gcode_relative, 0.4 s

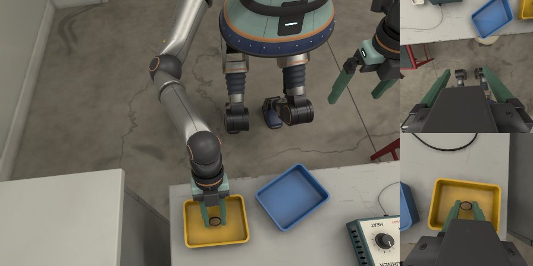R 660 -290 25, 49 1 -87, 3 -100 1, 30. L 473 30 231, 0 0 -100, 0 -100 0, 80. Camera 767 -277 700, -47 -4 -88, 9 99 -9

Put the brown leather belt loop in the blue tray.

T1 G91 G1 X-5.1 Y20.7 Z50.0 A0.0 B0.0 C0.0 S24.0
